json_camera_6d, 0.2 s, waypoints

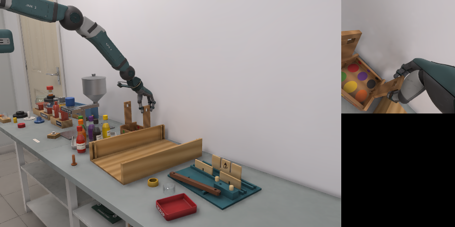R -129 -21 1545, 7 98 20, 69 -19 70, 38, tips 16 18 124, 24 71 125, 7 71 126. Base. Camera 555, 0 -97 -26
{"arm": {"position": [-0.129, -0.021, 1.545], "rotation": [-0.719, -0.086, 0.690, 0.691, -0.194, 0.696], "gripper": 0.038, "thumb": [0.016, 0.018, 0.124], "index": [0.024, 0.071, 0.125], "middle": [0.007, 0.071, 0.126]}, "base": [0.000, 0.000, 0.000]}

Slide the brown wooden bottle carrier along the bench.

{"arm": {"position": [-0.143, -0.020, 1.538], "rotation": [-0.651, -0.179, 0.737, 0.758, -0.177, 0.627], "gripper": 0.023, "thumb": [0.017, 0.031, 0.122], "index": [0.023, 0.065, 0.124], "middle": [0.007, 0.064, 0.124]}, "base": [0.000, 0.000, 0.000]}
